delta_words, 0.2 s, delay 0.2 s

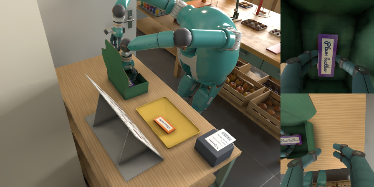R -135 740 1275, -11 99 -5, -49 -1 87, 29, tips 0 -24 145, 12 22 147, -12 22 147. L -62 853 1102, 0 100 -1, -87 -1 -49, 40, tips 0 28 145, 12 -29 147, -12 -29 147. Base. Camera 888, 1 65 76, 100 -2 0

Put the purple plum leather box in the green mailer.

R down 1 tipaway 0 open 1t500500500i500500500m500500500 L up 3 tipaway 0 open 2t500502500i500499500m500499500 B500500500
